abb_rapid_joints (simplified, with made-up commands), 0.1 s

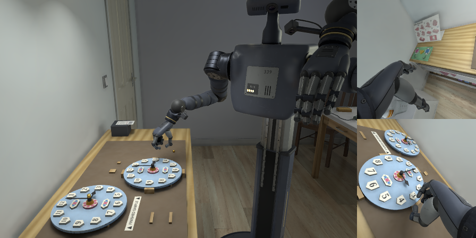R joints -55 23 34 136 31 -55 23, 247 -414 91, 1 7 -100, 92 -39 -2, 11, tips 17 28 106, 18 65 108, 6 43 74, -10 41 66, -22 39 59. L joints 89 64 -55 122 76 -98 52, 475 268 456, 0 0 -100, -100 0 0, 96, tips 15 12 123, 21 -106 124, 4 -106 125, -12 -107 122, -28 -104 102. Torso joints 807. Base. Camera 1042 403 607, -71 -64 -30, -66 75 -2
T_ROB_R: MoveAbsJ [-54.8,23.1,34.2,136.1,30.9,-55.1,22.7], v10, fine, tool0;
T_ROB_R: g_MoveTo 11.0;
T_ROB_R: Set_thumb [17.4,28.3,106.1];
T_ROB_R: Set_index [17.8,65.4,107.7];
T_ROB_R: Set_middle [6.5,43.2,73.8];
T_ROB_R: Set_ring [-10.0,40.7,65.6];
T_ROB_R: Set_little [-21.6,39.4,59.4];
T_ROB_L: MoveAbsJ [88.7,63.5,-54.6,121.6,76.4,-98.4,51.9], v10, fine, tool0;
T_ROB_L: g_MoveTo 96.0;
T_ROB_L: Set_thumb [15.1,12.0,123.1];
T_ROB_L: Set_index [21.1,-105.7,124.2];
T_ROB_L: Set_middle [4.0,-106.2,125.3];
T_ROB_L: Set_ring [-12.5,-106.9,121.5];
T_ROB_L: Set_little [-28.1,-104.4,102.2];
Set_torso [806.8];
Set_base [0.0,0.0,0.0];

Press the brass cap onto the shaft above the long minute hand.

T_ROB_R: MoveAbsJ [-65.3,21.4,42.0,131.7,52.5,-44.0,-1.8], v500, fine, tool0;
T_ROB_R: g_MoveTo 11.6;
T_ROB_R: Set_thumb [17.4,28.7,106.8];
T_ROB_R: Set_middle [6.5,43.6,73.6];
T_ROB_R: Set_ring [-10.0,40.7,64.8];
T_ROB_R: Set_little [-21.1,39.5,59.2];
Set_base [0.0,-0.1,0.0];
